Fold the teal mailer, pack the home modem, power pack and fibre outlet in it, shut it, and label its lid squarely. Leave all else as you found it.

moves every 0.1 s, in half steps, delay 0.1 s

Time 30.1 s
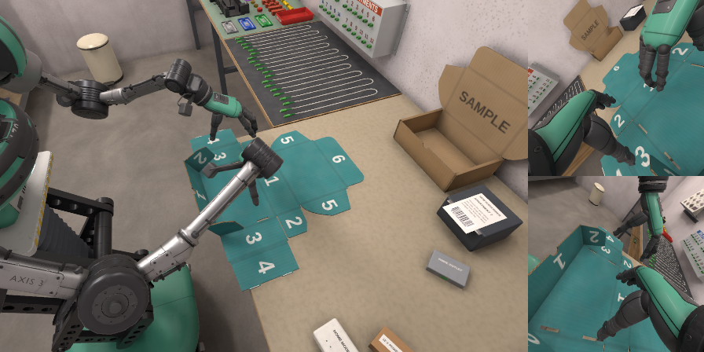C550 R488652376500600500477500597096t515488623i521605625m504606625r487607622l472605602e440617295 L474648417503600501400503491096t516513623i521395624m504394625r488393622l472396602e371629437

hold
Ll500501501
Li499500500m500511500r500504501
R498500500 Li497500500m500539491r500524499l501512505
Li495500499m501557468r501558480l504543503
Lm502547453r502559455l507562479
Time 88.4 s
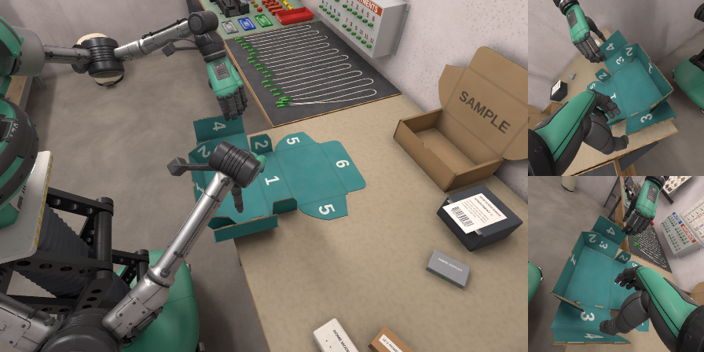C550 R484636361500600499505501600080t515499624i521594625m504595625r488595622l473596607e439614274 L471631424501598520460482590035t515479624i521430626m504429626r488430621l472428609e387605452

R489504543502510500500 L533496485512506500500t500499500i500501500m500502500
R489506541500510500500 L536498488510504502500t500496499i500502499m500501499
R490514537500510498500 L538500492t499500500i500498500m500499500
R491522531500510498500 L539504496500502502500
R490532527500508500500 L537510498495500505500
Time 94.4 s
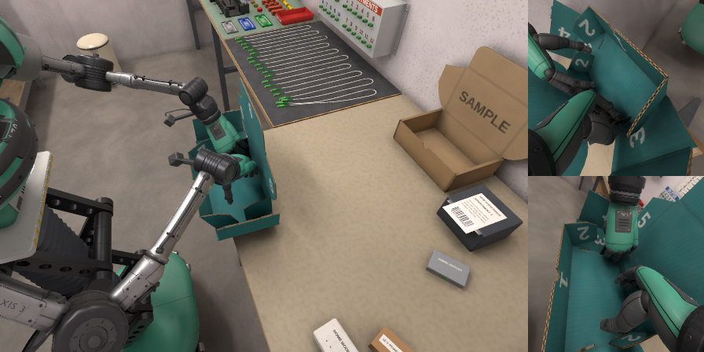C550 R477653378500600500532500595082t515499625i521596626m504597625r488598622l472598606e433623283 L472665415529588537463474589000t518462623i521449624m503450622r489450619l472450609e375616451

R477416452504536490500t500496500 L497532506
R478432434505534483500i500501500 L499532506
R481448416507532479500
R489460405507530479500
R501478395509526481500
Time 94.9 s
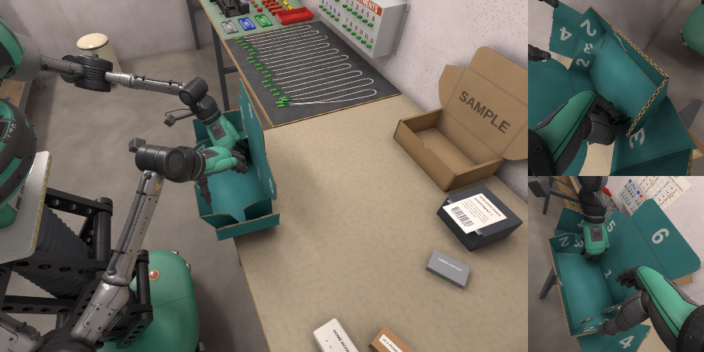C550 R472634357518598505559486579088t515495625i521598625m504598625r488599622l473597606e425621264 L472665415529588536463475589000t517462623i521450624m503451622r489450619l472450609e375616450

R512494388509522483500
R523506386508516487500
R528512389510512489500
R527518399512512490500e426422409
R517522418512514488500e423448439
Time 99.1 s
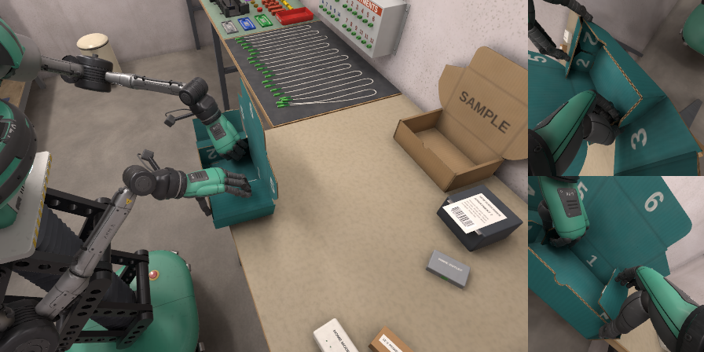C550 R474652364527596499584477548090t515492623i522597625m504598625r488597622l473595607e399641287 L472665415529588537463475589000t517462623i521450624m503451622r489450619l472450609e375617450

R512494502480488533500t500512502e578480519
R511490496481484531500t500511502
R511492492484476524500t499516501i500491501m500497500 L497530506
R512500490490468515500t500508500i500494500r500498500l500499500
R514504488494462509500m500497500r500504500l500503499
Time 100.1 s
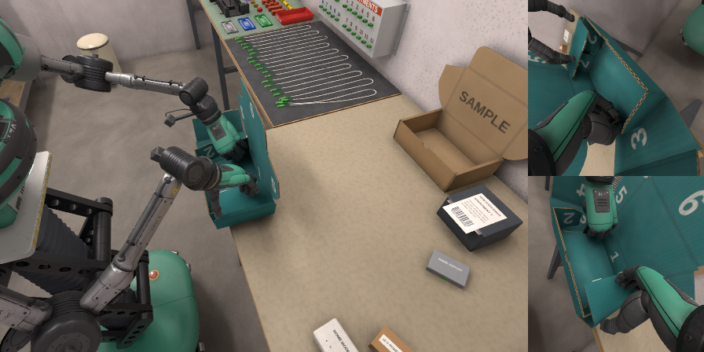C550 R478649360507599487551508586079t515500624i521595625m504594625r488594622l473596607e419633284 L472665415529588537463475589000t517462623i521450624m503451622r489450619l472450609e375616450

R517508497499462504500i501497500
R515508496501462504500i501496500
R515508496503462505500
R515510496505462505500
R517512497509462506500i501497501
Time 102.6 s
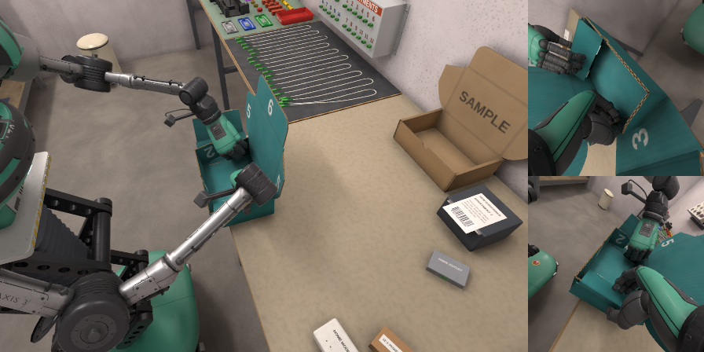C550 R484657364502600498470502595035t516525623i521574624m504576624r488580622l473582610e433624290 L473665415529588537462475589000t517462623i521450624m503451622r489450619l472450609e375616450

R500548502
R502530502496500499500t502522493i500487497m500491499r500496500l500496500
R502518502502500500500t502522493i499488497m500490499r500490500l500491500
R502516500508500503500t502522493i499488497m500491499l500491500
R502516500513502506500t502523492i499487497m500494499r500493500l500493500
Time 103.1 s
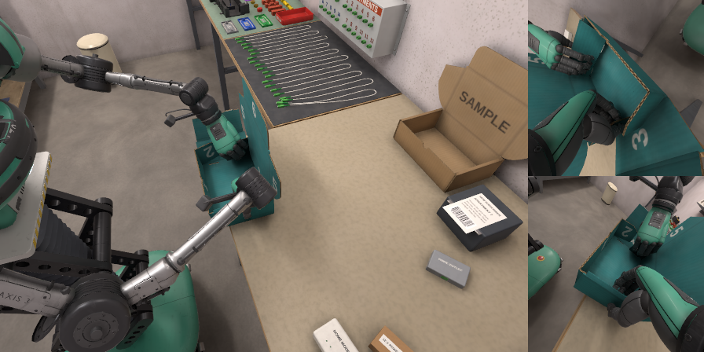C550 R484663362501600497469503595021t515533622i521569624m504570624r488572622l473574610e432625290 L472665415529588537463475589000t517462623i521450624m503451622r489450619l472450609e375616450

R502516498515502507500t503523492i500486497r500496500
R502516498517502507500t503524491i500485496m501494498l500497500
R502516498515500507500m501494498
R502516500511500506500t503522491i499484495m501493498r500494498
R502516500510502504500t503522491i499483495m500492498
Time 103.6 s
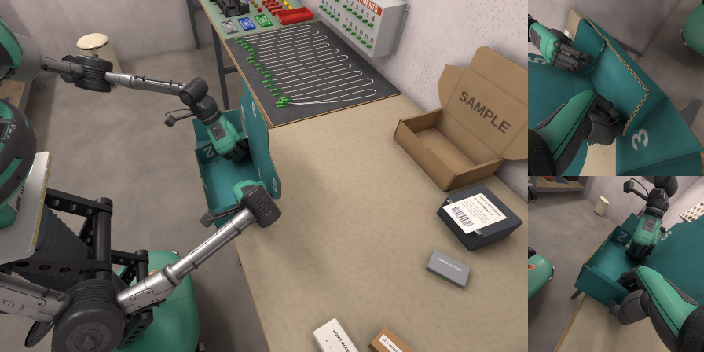C550 R485663361497599510470490595016t516538621i521569625m504569624r488569622l473570610e430626288 L472665415529588537463475589000t517462623i521450624m503451622r489450619l472450609e375616450

R502516500508502503500i499482494m500492497
R502516500506502503500t503522491i500482494m500492497
R502518498505502505500i500481494m500491497
R503518494t503522490i500480493m500491496r500494498
R504518490m500490496
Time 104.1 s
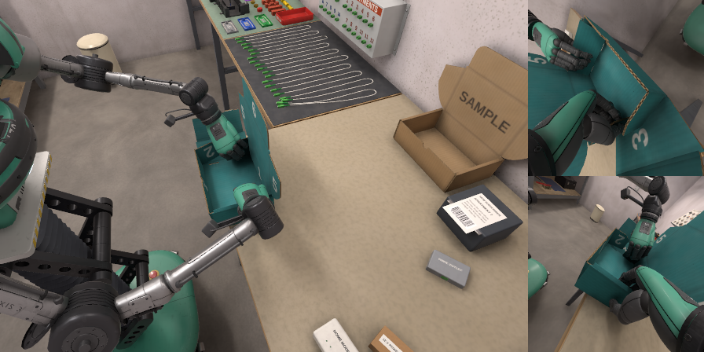C550 R485664360495598517470483594013t516541620i521568625m504569624r488569621l473569610e429627287 L472665415529588537463475589000t517462623i521450624m503451622r489450619l472450609e375616450

R506518489
R506518487496502501500t503518492r501493498
R506518491492502499500l500498499
R503520492484502497500
R503520496477502494500
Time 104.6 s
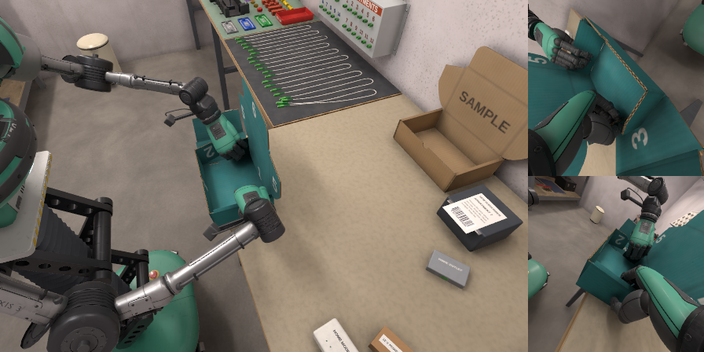C550 R485664360496599514469486594011t516544619i521569625m504569624r488569621l472569609e429627287 L472665416529588536463476590000t517462623i521450624m503451622r489450619l472450609e375616450

R502522500471502493500t503516493i499478492l500499500
R499526504467504493500
R499528506467504493500
R499530506473502494500t504523489i500483495m501493499r500496499
R501532504480502497500
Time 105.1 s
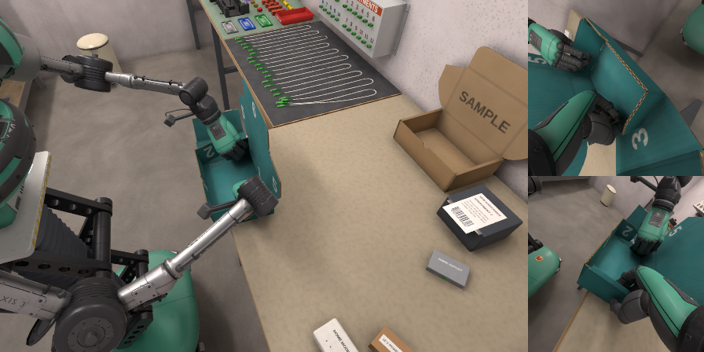C550 R485664361504600493470507595011t516540620i521566624m504567623r488566620l473568609e433624289 L472665415529588537463475589000t517462623i521450624m503451622r489450619l472450609e375616450

R502532502
hold
hold
R501524504495500503500t501514494i499493498m500498499r500499500
R503518509499500504500t500501500i500500501m500500501r500501500
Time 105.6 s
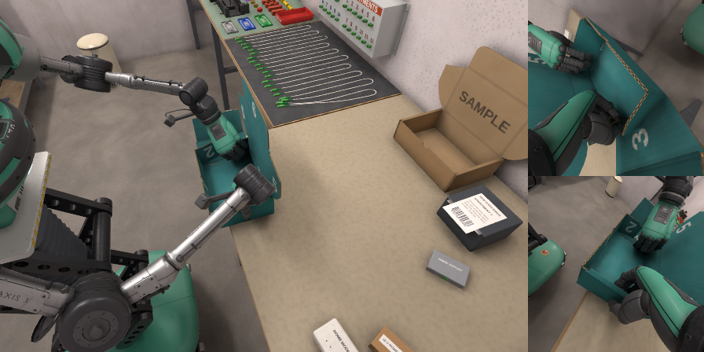C550 R485664361505599489469512594012t516538621i521566624m505566623r488565620l473568609e433624290 L472665415529588537463475589000t517462623i521450624m503451622r489450619l472450609e375616450

R504512513501500504500t500499500i500501500m500501500l500501500
R504508515504500503500i500502500m500502500r500502500l500502500
R504506513t500502499i500502500m500503500r500503500l500503500
R503512509502500500500m500502500r500501500
R503516507t499506498
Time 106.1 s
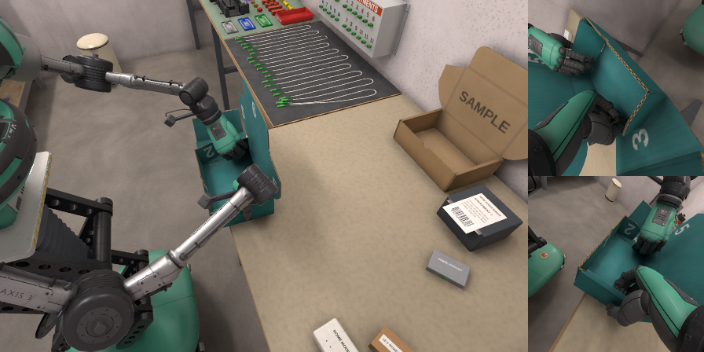C550 R485664363503600492468509594023t517530623i521569624m505569623r488568620l473571609e434624291 L472665415529588537463475589000t517462623i521450624m503451622r489450619l472450609e375616450

R503520507t497496501i500504501m499501502r500500501l500498500
R503516505504502503500t498495502m499498502r500499501
R504510501510502504500r500498501l500496500
R507502493515502507500t500506499i500497500m500501500r500499501l500499500
R508500489519500507500t502521494i499489498m501497498
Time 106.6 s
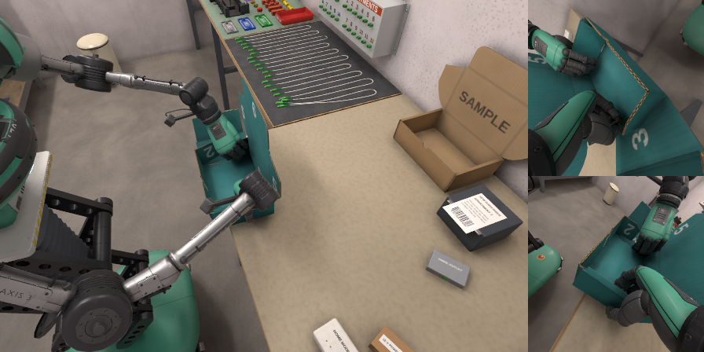C550 R485666363501600498468502595028t515527624i521572625m504569626r488567622l473568609e432625291 L472665415529588536463475589000t517462623i521450624m503451622r489450619l472450609e375616450

R508498489521500507500t504534486i499482495m501492497r500495499
R505498493521500507500t504534484i499481494m500490497r500493498
R504498499517500507500t504530485i499482494m500490497
R504498503513500504500i500483494m500491497r500496499l500496500
R501498504510500504500t503524488i500483494r500496499l500495500
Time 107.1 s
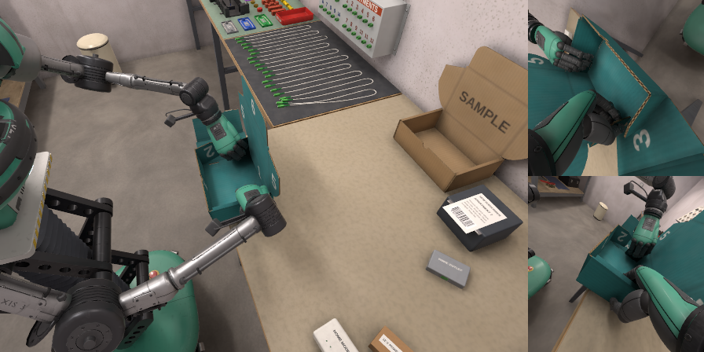C550 R486665360495599514468485594004t516542620i520562624m504562623r488563621l473567609e430626288 L473665415529588537463475589000t517462624i521450624m503451622r489450619l472450609e375616450

R502498502508500503500t503525487i500482493m500491497r500496499l500495500
R502500502508500503500t504526487i499482493r500495499l500497500
R504500501l500499500
R505498497504502503500l500498500
R507498495r501495498
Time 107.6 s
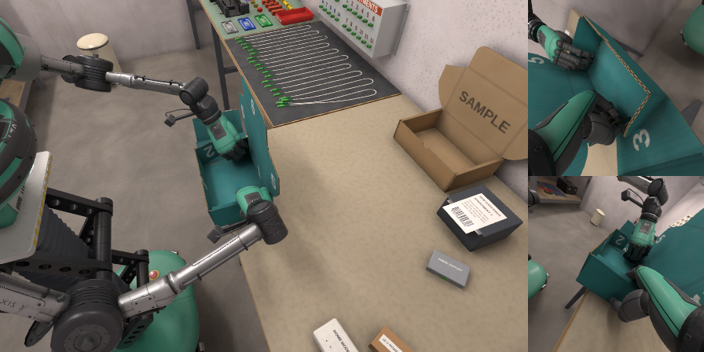C550 R486665360494598519468480593003t516543621i522561624m504561624r487561621l473564609e430626288 L472665415529589536463476590000t517462624i521450624m503451622r489450619l472450609e375616450

R508500491
R508498489
R508498489t503524487i498481492m501491496r501494498
Rt503525487i498479491m501488495
hold
R510498491
hold
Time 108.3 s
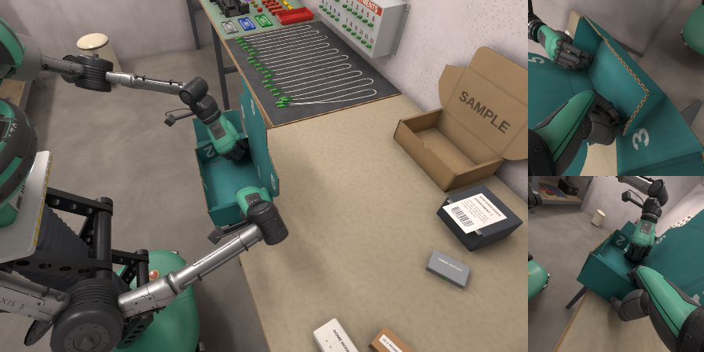C550 R486665360493598518468480593003t516544621i520562625m504561625r488562621l472564609e430626288 L472665415529589536463476590000t517462623i521450624m503451622r489450619l472450609e375616450

hold
R509498493498504500500
R509500493490504496500
R507504495483504493500
R504508499475504492500t503524488i500478491r500493497l501497499
R504510503469504491500
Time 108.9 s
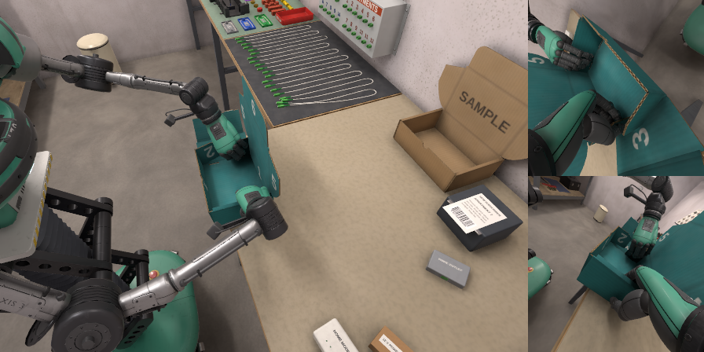C550 R486666360497599510467490594003t515544621i520562625m504562625r488562622l472563609e431625288 L473665415529589536463476590000t517462623i521450624m503451622r489450619l472450609e375616450

R503510507467502491500
R501510508473502492500
R500510510479502493500t502521490i500485494m500492496r500497499 Lt502471486i498514493m501505498
R503506507490502496500t501508497i500496499m500498500r500499500 L497528508t501490496i499505498m500502499
R504500503502500502500t500501500i500502501m500502501r500502501l500501500 L496526512501496504500t500501500i499499500m500499500l500499500
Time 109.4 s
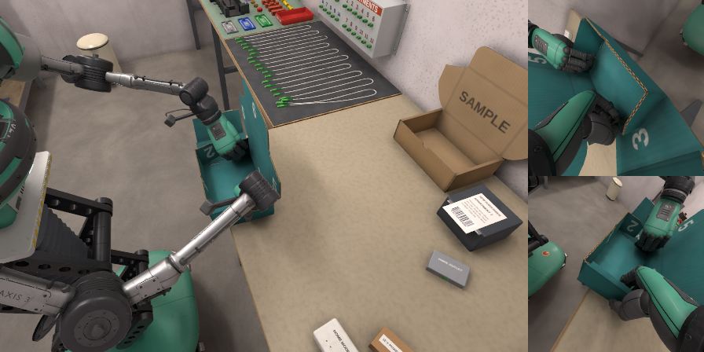C550 R486666361504599488469513594004t515540623i520559624m504559623r487559620l473561608e434624291 L473665415529588536463475590000t517463624i523450624m504451622r489450619l472450609e375616450

R504498501508500503500t500502499 L496520513501494504500i499498500m500498500r500498500l500498500
R502496500508500503500i500501500 L498500512502494502500t501500499i500497500m500498500r500497500l500497500
R500496498 L499466508t501500499i500497500m500498500r500497500l500497500
Rr500500499 L500434502504498499500t501504500i500493501m499493501r500495500l500494500
L498406498507500497500t499511501i500487501m499485502r500489501l500483500
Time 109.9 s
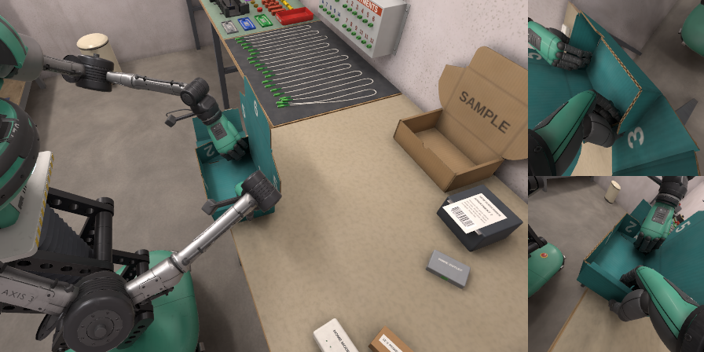C550 R486665361502600493468507594008t515539623i520563625m504562625r487562621l473562608e433624290 L472661418526588539460473588006t517466623i522445624m503445623r488445620l472445609e375615452

Rt500503498i500498499m500499499 L498398500i500486501m500482502r500489501
R500500500t500504498 L497408504489498504500m500489502r500490501
Rt500505498 L495428503476492510500t499502500m501497500r499492501l500495500
Rt500498501i501500500m500500501r500497501l499499501 L493444505467490513500m501501500
Rt501502500i501497500m500499500 L493456507466488513500i499499500r499498500
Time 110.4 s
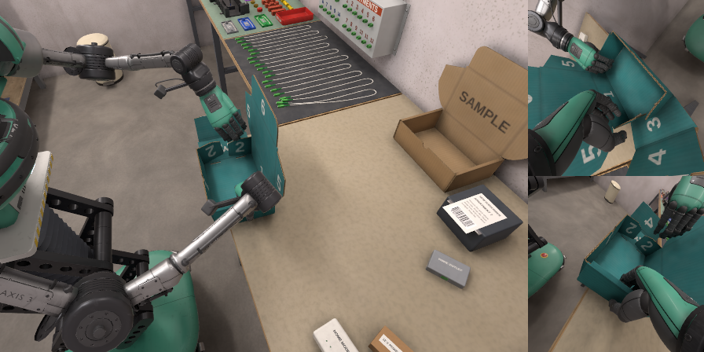C550 R486666361502600493468508595008t515539622i520563625m504563624r487562621l473562608e433624290 L471641418523592532458479589030t515475624i522431625m503430625r488431621l472429609e377610455

Rt501508498i501494499m500497500r501500500 L492466509464488510500
Rt501511497m500497499r500499499 L490474511464488508500t500497500i500502500m500502500r500502500l501503500
Rt500508497i500496499l500499500 L487484516467486503500t500496500i500504500m500504500r500504500l501505500
Rt500503499i500497499r500500501l500498500 L484492526468482499500t500496500m500505500r500504500l500505500
Rt500501500i500498500m500499500 L477500543470478495500t500496500i500504500m500505500r500504500l500505500
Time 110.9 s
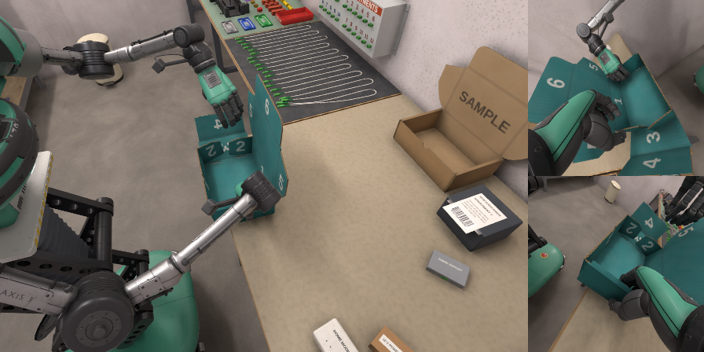C550 R486666361502600493468507594006t516540623i521561625m504561625r487561621l472560609e433624290 L468634420515599502447507585023t515472624i521434625m504434625r487434621l473433609e372610457

Rt500499500i500499500 L470504562473474494500t500497500i500504500m500505500r500504500l500504500
Rt500499500i499500500m501500500r500499500 L463506577475474492500t500497500i500504500r500504500
Rt500499500 L462508585475474492500i500501500m500501500
L462512587473476490500t501488497i500506499m501503499
Ri501500500r500499499 L464516581472480487500t500499500i500501500m501500500
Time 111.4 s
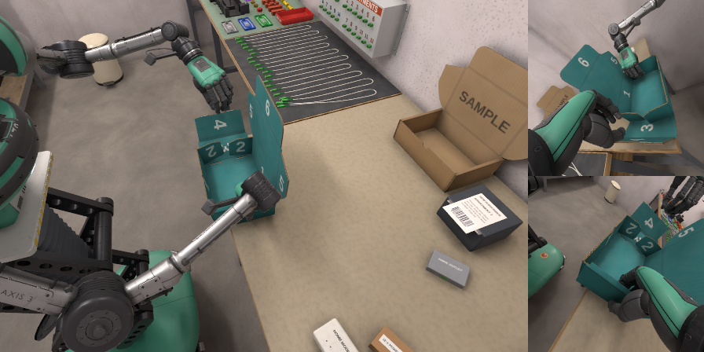C550 R486665361502600493468507595011t516536624i520562625m504562625r488561622l472559609e433624290 L460635437523596484433527569015t515468624i521438625m504439625r487438621l473437609e351611461

Rt500501500 L474528561472488483500t500493498i500505499m500503499
Rt499500500m499500500 L483544540473494477500t499505502i500498501m500499501
Rr500501500 L493570521474498473500
Rt500501500 L494590513478498474500
Rt500501500 L497582506483500479500i500499500
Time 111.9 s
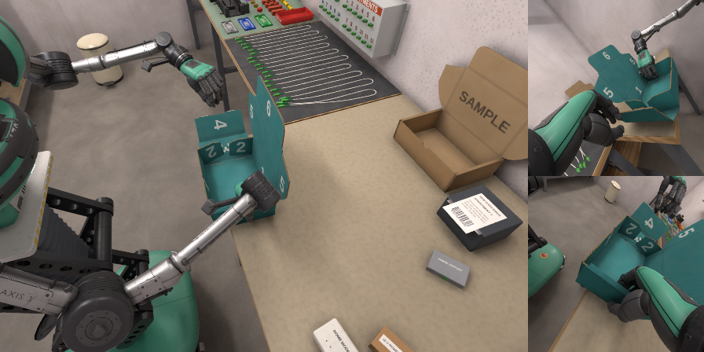C550 R486665361502600493468507595013t515535624i521563625m504562625r488561622l472559609e433624290 L455649449544582463436557552013t515467625i521440626m504439625r487438621l473437609e344622451

L498560502488500484500
L500530500
L500512498
hold
hold
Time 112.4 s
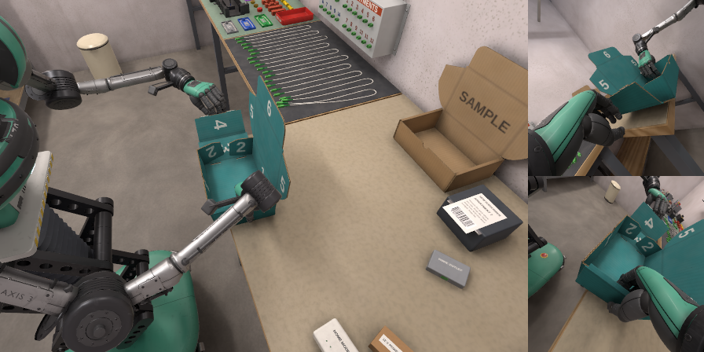C550 R486665361502600493468508595013t515535624i521563625m504562625r488561622l472559609e433624290 L455657449550577459441564549014t515467625i521439625m504439626r487438621l473437609e346626446

hold
Rt500501500
R498500500
R494500497
hold
hold
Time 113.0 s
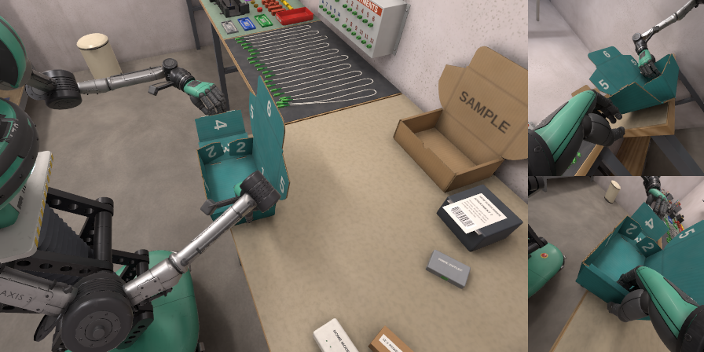C550 R486665361502600493468508595013t515534625i521563625m504562625r488561622l472559609e433624289 L455657449549577459441564549014t515467625i521439625m504439626r487438621l473437609e346626446

hold
R500500498500504500500 L507518495497502495500
R503498494500506500500 L514538486495504493500
L526550466493510493500
L532542451495518493500
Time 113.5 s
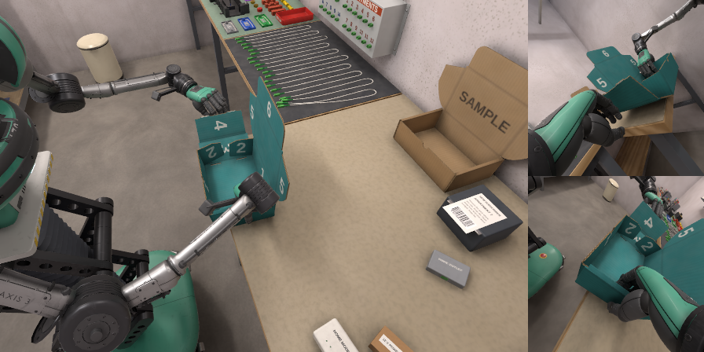C550 R486665360502600493471508595014t515534625i521563625m504563625r488562622l472559609e432624289 L459664444550573454446568549014t515467625i521439625m504439626r487438621l473437609e351629443

L531516444497526495500
R500500500 L526488450498530500500t500502500i500498500m500498500r500498500l500498500
L522466453500532500500t500503500i500497500m500496500r500497500l500497500
R500500500 L520460453502532500500t500502500i500498500m500498500r500498500l500498500e551480512
L520464451500534500500t500503500i500497500m500497500r500497500l500497500e556478507
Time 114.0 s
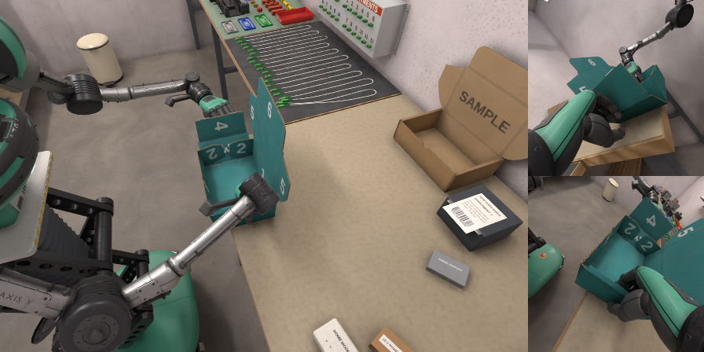C550 R486665360502600493471508595014t515534625i521563625m504563625r488562622l472559609e432624289 L465659430537572441462569561018t515470625i521437625m504436625r487436621l472434609e366627443

L520470451496534499500t500502500r500498500l500498500
L515472458488534496500t500503500i500495501m500497500r500497500l500497500
L509470469485532495500t500501500m500499500r500499500l500499500
L506474475487524496500t500504500i500493500m500496500r500497500l500496500
L506478477492514497500t500501500i500495500m500497500r500499500l500499500
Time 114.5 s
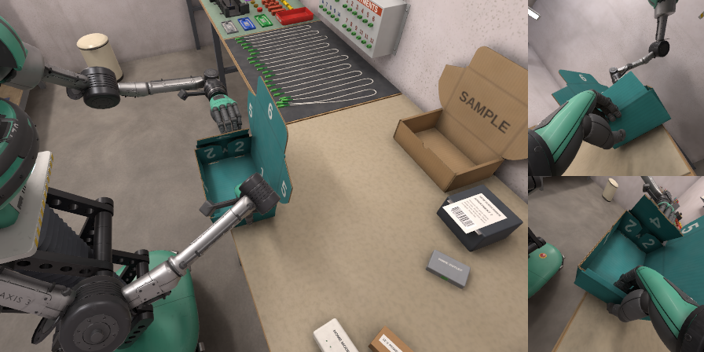C550 R486665360502600493471508595015t515532625i521563625m504562625r488562622l472559609e433624289 L468652421522565427481576562026t514474625i521432625m504433625r487432621l472430609e382621441

L506486479500506500500t501506500i500491500m499492500r500494500l500494500
L505490483508502501500t501502500i500495500m499496500r500498500l500498500
L505494483513500504500t500505500i500491500m500494501r500495500l500495500
L505498483517500505500t500502500i500493500m500496501r500498500l500498500
L505498481519500505500t500507500i501488500m500490501r500494500l500494500
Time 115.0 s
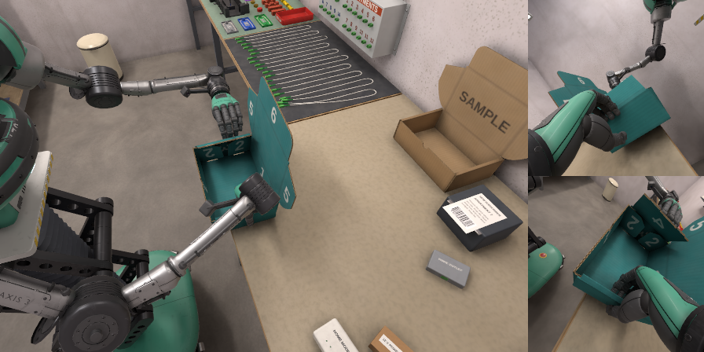C550 R486665360502600493471508595019t515528626i521563625m504562625r488562622l472559609e433624288 L468650418520570432481571567035t515478625i521428625m504429625r487427621l472425610e381621441

L506500477525498508500t500502500i501491501m500493501r500498500l500498500
L506504475531498509500t500506499i501485500m500486501r500494500l500494500
L506508473537500510500t500501500i501488501m500489502r500498500l500499500
R497500508500500500500t500512498 L506512473539500512500t500504500i501484501m500485502r500494500l500496500
Rt500516498i500499500 L506514473540500513500t500502500m500485502r500495501l500499500
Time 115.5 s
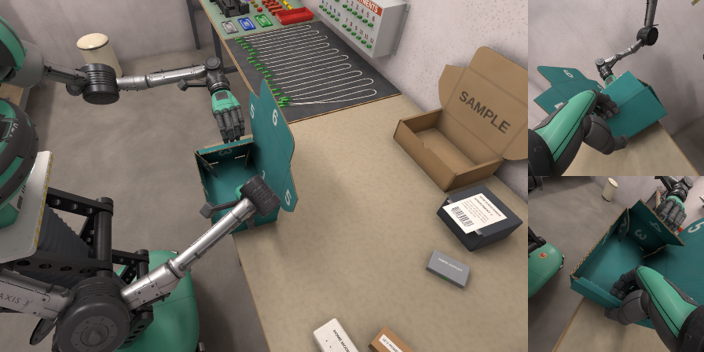C550 R487665358502600493471507595027t515520626i521563625m504562625r488562622l472559609e432624288 L469651416514587453475549583043t515484625i521426624m504427623r487424621l472420610e379620444

Rt501520496i499497499m501498499 L507518471540502513500i501483501m500483502r500494501l500498500
Rt501524495i499496499r500499500 L507520471540502513500i501482501m500482503r500493501
L507522471540502513500i501480501m500481503
Rt501532494i500496499m500498500 L507522471539502510500t500499500i501490501m500490503r500498501l500501499e520484503
Rt502538492i500494498m500497499r500498499 L504532472535502510500t500498500l500503499
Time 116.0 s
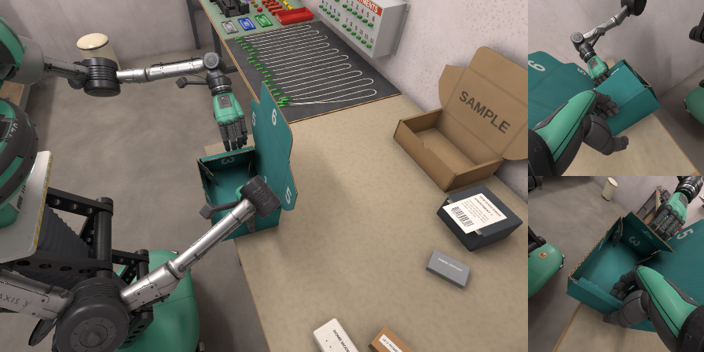C550 R487665358502600493472508596031t514514626i521560625m504561624r488561622l472559609e432624288 L470653415506599485471516594044t515485624i521427625m504427624r488423621l472418609e382616447

Rt503540491i500493498m500496499 L504546474531502511500t500496500i500496501m500496503r500501501l500501500
Ri500495498m500497499 L501560482524502512500t500496500i500497502m500495503r500499501l500504500
R506504503500500500500t504536492m500498499 L508504503500500500500t501490499i500498502m499495503r500500501l500506500
L505504507496500501500t501492499i500494502
L508506503500500502500t500498500i500492501m500492503r500496501l500501500
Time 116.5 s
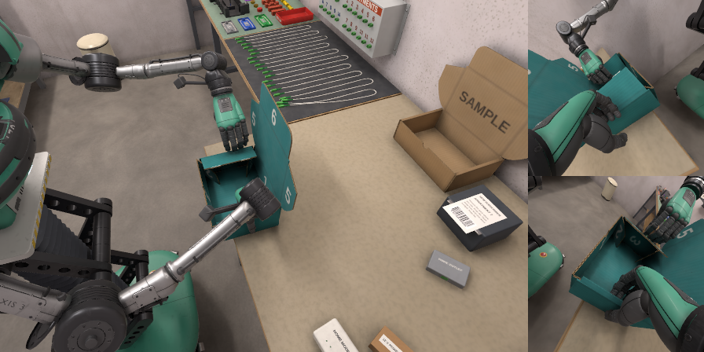C550 R487665357502600492472508596023t514522626i521560624m504560624r488559621l472559609e432624287 L471652414504600493471508595027t516475624i521435624m504434623r488429621l472426609e383614448

Rt502528493i500493497m500495498r500499500 Lt499505500i500491501m500492502r499496500l500497500
Rt501528493 Lt499506500m500491502r499495500
Rt501527493i499495498m500498499 Li500489502m500490503r499495500
Rt501524495i499497500 Lt500502501i500488502m500489503r500495501
Rt501522495i500498500 Li500486501m500488503r500495501
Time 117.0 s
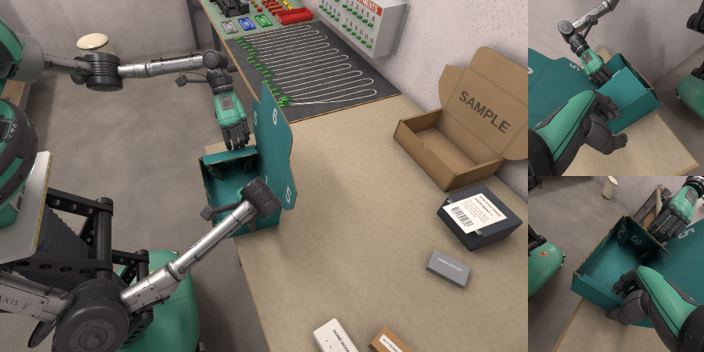C550 R487665357502600492472508596023t514522626i521560624m504561624r487559621l472559609e433624287 L471652414504600495471506595035t515481624i521432624m504431623r487426621l472423609e384614448

Rt500521496i500498500r500500501 Li500485501m500487503r500495501
Rt500519496i500499499m500499500 Li500485501m500486503
Rt500518497i500501500m500500501 Li500485501m500486503r500496501
Rt500517497r500499500 Li500484501m500485503
Ri500499500m500499500 Li500484501m500485503
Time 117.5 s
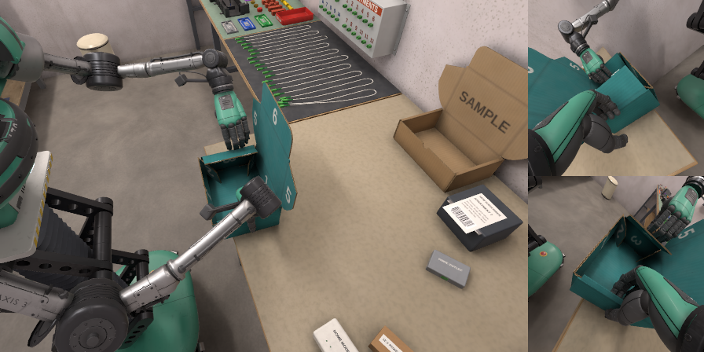C550 R487665357503600492472508596026t514520626i521561625m504561625r487560622l472559609e433624287 L471652415504600495470506595039t515482625i521428624m504428624r487423621l472423609e384614448

Rt500517497i500500501m500500499 L502510488i501484501m500484503
R501504504i500501500 L502510488498500502500t500498500i501485502m500486504r500500501l500501500
R502504500t501516497m500501500 L502514488490500498500r500501501
R503504496502498502500i500499499 L502516490482500497500m499486503r500502500
R505504493t500519497i500499500m500498500r500498499 L499520494472502496500r500503499
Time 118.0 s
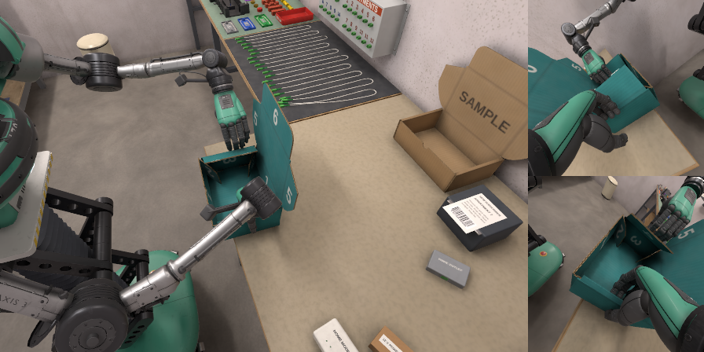C550 R487665356502600492471508596027t514520626i521562625m504562625r487560622l472559609e433624287 L471652415506599489470513595040t515480625i521426626m504426626r488423622l472423609e382615448

R506504489t501523496i500497500m500496499r500497499 L499522496465502492500
R506504491t501525495i500495499m500495498 L499520496461500492500m499489502
R503504492502500502500t500522496i500496499m500497499 L499516496461500492500i501491500
R501504496t500518496i500499499m500499499r501498499 L499512496461500490500m500493501
R500504498502498500500t500515497i500501500m500501500 L498508498461500490500t500503499i501491499m500491500r500498500l500498500
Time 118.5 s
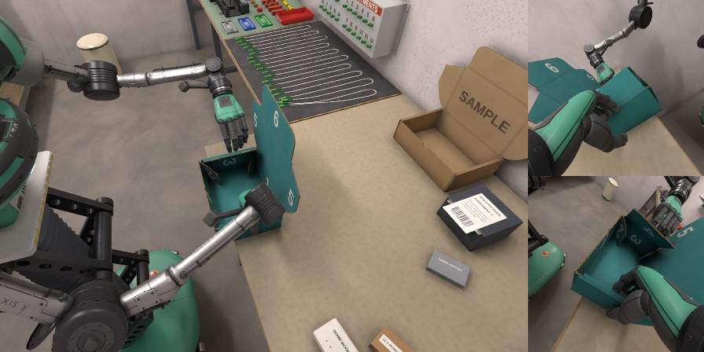C550 R489665354501600493471507595021t513524626i521561625m504561625r487560622l472559609e433624286 L471655415514589457473545585044t515480625i521421626m504421627r488426621l472423609e380620444

L499506494461500490500i501493499
Rt501513497i500501500r500499499 L500502490465500488500t500505500i501492499m500491500r500496500l500496500
L501500482467500491500t500504500i500493499m500492500r500496500l501496500
Rm500498500 L502498478475500492500t500506500i500491499m500490499r500494500l501496500
Rt500516497i500498500m500497500 L504496472487500496500t500505500i500491500m500490500r500495500l501497500
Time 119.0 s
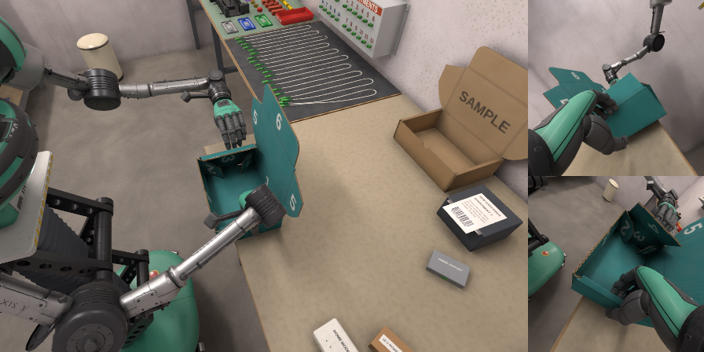C550 R489665353502600493470507595024t514523626i521562625m504562625r488560621l472559609e433624285 L471653412521571433478571567055t515486624i521416625m504417625r488420622l473418609e381623439

Rt500520496i500496499m500496499 L507496469498502500500t500505500i500490500m500490500r500495500l500497500
Rt501522496i499495499m500496499 L509496467508504503500t500505500i500488500m500488500r500495500l500494500
Rt503523495m500499499r500501500 L510498465512504504500
Rt503522496i500498500m500499500 L509500467512502504500i501486500m500487501l500497500
Rt502521496 L507506469510502504500i501484500m500486501
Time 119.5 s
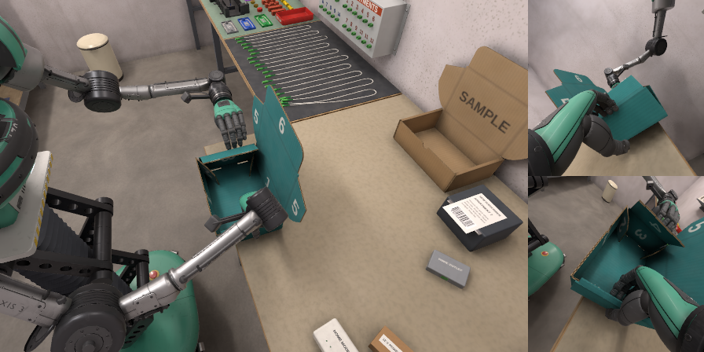C550 R490665352502600495471506595023t514522626i521560625m504561624r488560621l472559609e433624285 L471651409520572434478569569060t515492624i520419625m504417624r487413622l473411609e381623438

Rt502523495i500498499 Lm500485501
Rt502522496 L506510473506502501500i501481499m500484501
Li502479499m500483502
Rt502525495i500498499 Li502478499m501482502
Rt502527494i500497499m500499499 L504514476i502477498
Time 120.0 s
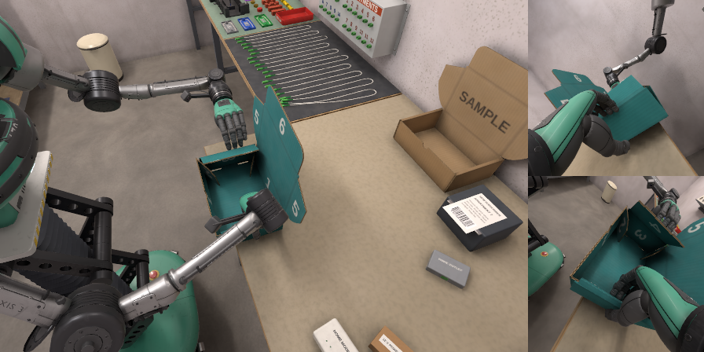C550 R490665352501600495471505595024t514521626i521560624m504560625r488560621l472559609e433624285 L472650409520573435478568570061t515493624i521419625m504416624r487413622l473411609e381623439

Ri500496499m500498499 L503520482i502477497m500482501
Rt503528493 L500524488i502476497
Rt503530493i500495499 L499526492
Rt503529493 L498528498i502480497m500487502
L497526504m500490502
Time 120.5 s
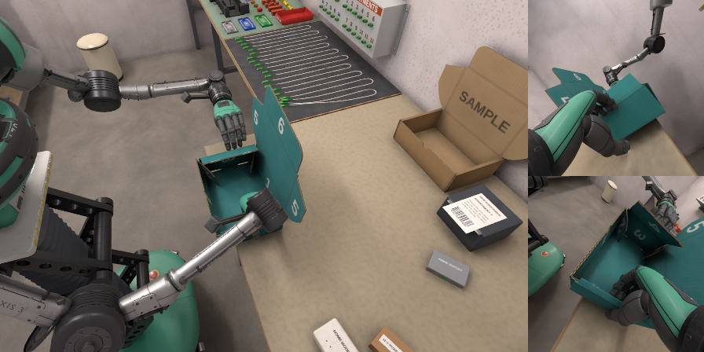C550 R489665352502600494471506595023t514522626i521559625m504560624r488560621l472559609e433624285 L471654412520573435479568570070t515493624i521409625m504407624r487413622l473411609e381623439

Rt503527494i499497499 L496524510i502485497m500493502
Rt502526494m500499500 L495522517i501492499m500495502
Rt502522495i500498499 L492520525i499513502m500493501
R497502508t501517497i500499500m500499500r500501501 L491512533i498517502m500494501
Rt501513498i501500500m500499500 L487506540i499514501m500496500
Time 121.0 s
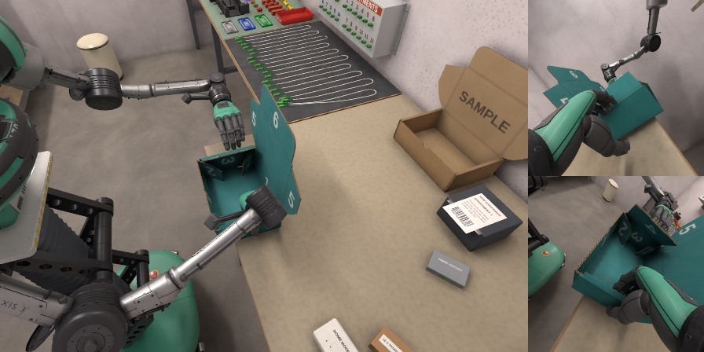C550 R489666354502600494470507595016t514531625i521561625m504562625r488561621l472559609e433624285 L468658418519574435479567571071t515493624i521410625m504406627r487413622l473411609e382622440

Rt501510498m500499500r500501500 L486502548m500499500
Rt500506498i500500499m500499499 L485500552m500503500
Rt500505499i499499500 L486498546m500505499
Ri499499500r500501500 L490496537m500506499
L493498521m500505499
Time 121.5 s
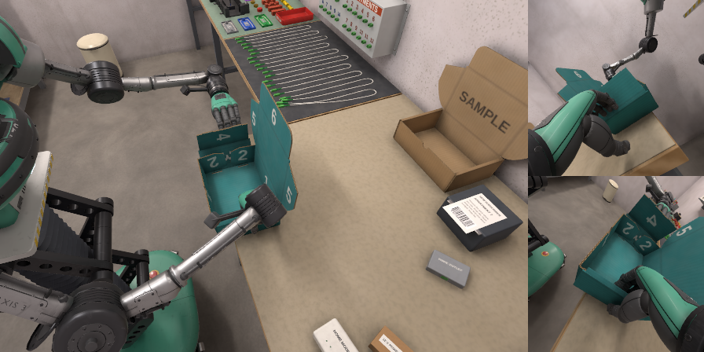C550 R489666354502600494470507595017t514531625i521563626m504563625r487563621l472559609e433624286 L465658430519574436479567571066t515493624i521413625m504411626r487413622l473411609e383618443

Rt501505499
Ri500499500
Lm500501500
Rt501504499m500498500 L500496500t500501500i500499500m500499500r500498500l500499500
L496478497e484498512
L492460497500498500500r500499500l500499500
